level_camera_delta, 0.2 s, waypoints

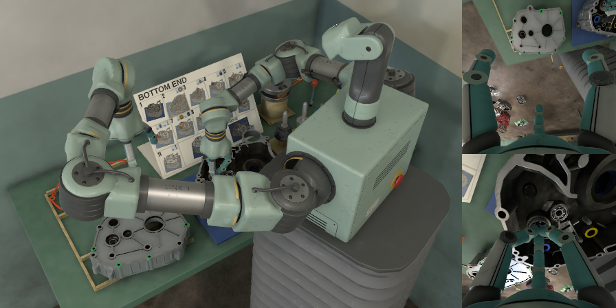R -41 1180 1121, 0 100 0, 71 0 -71, 0, tips 0 -8 147, 5 3 148, -7 4 147. L -242 894 891, 0 100 0, 65 0 76, 142, tips 0 82 147, 71 -41 147, -71 -41 147. Base. Camera 1295, 0 70 71, 100 0 0

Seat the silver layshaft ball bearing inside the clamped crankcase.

R502514500501500501501t500506497i491494494m509494495 L500500500500500500500 B500500500
